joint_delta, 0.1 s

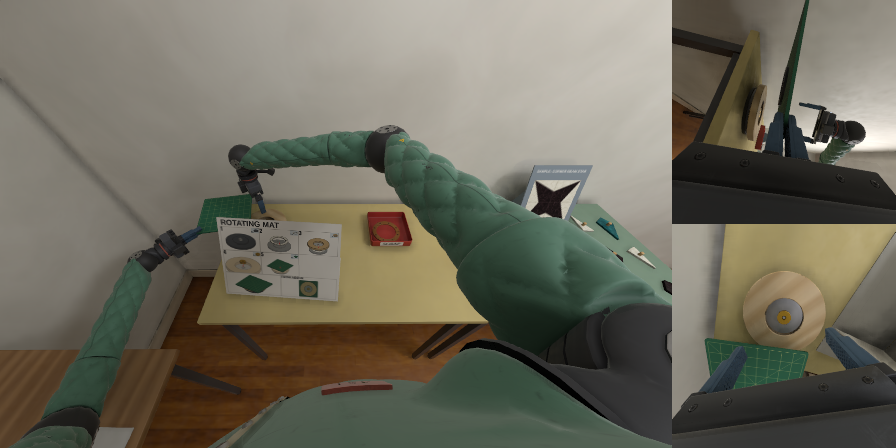R joints 81 8 -100 67 -95 76 132, 886 128 175, 1 0 -100, -95 -33 -1, 110. L joints 17 33 -12 72 128 -57 -6, 855 383 98, 54 -84 -1, 0 -1 100, 5. Torso joints 857. Base. Head -14 48. Camera 143 -14 814, 64 -17 -75, -25 -97 1

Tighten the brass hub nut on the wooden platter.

R508502506505510511468500 L498489483528491495509495
